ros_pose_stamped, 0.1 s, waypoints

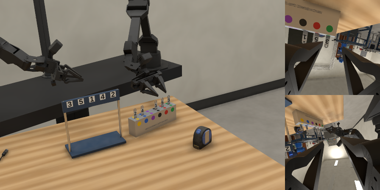R 355 -111 195, 32 85 -41, -94 33 -4, 39. L 505 166 98, 93 5 -36, -4 100 4, 43. Camera 1538 -703 647, -74 56 -38, 62 79 -5
right_pose: {position: {x: 0.3552, y: -0.1106, z: 0.1954}, orientation: {x: -0.496, y: 0.678, z: 0.298, w: 0.453}}
right_gripper: {position: 0.0390}
left_pose: {position: {x: 0.5053, y: 0.1664, z: 0.0984}, orientation: {x: -0.003, y: 0.824, z: 0.028, w: 0.566}}
left_gripper: {position: 0.0430}

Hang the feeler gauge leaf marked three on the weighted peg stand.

right_pose: {position: {x: 0.3544, y: -0.1036, z: 0.1904}, orientation: {x: -0.535, y: 0.645, z: 0.330, w: 0.435}}
right_gripper: {position: 0.0399}
left_pose: {position: {x: 0.5052, y: 0.1662, z: 0.0989}, orientation: {x: -0.002, y: 0.825, z: 0.026, w: 0.565}}
